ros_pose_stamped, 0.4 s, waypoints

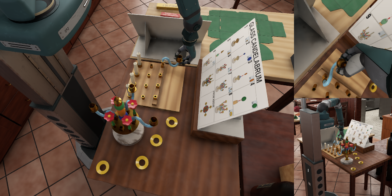R 470 283 113, -60 0 -80, 80 0 -60, 22, tips 15 29 124, 24 65 125, 6 66 125. Base. Camera 474 -380 799, -15 50 -86, 98 21 -5
pose: {position: {x: 0.4705, y: 0.2826, z: 0.1126}, orientation: {x: -0.671, y: -0.671, z: 0.223, w: 0.224}}
gripper: {position: 0.0220}
thumb: {thumb_x: 0.0151, thumb_y: 0.0287, thumb_z: 0.1238}
index: {index_x: 0.0241, index_y: 0.0654, index_z: 0.1255}
middle: {middle_x: 0.0063, middle_y: 0.0661, middle_z: 0.1251}
base: {forward: 0.0000, left: 0.0000, turn_left: 0.000}

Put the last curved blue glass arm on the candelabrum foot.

pose: {position: {x: 0.4707, y: 0.2827, z: 0.1423}, orientation: {x: -0.670, y: -0.671, z: 0.225, w: 0.224}}
gripper: {position: 0.0052}
thumb: {thumb_x: 0.0159, thumb_y: 0.0365, thumb_z: 0.1217}
index: {index_x: 0.0228, index_y: 0.0586, index_z: 0.1234}
middle: {middle_x: 0.0064, middle_y: 0.0616, middle_z: 0.1240}
base: {forward: 0.0001, left: 0.0000, turn_left: 0.000}
